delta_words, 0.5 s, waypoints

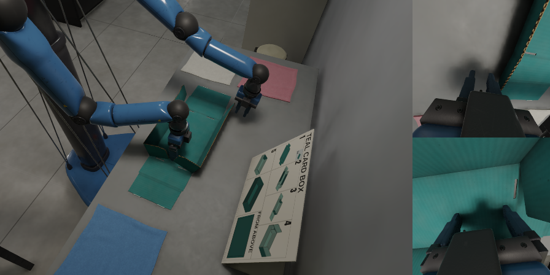R -49 919 625, 1 100 0, -34 0 -94, 93. L 211 892 814, -12 99 6, -91 -13 39, 28. Base. Camera 934, 5 80 60, 100 -6 0

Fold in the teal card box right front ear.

R left 1 down 15 tipaway 0 open 1 L left 10 down 4 away 4 tipaway 0 open 40 B500500500
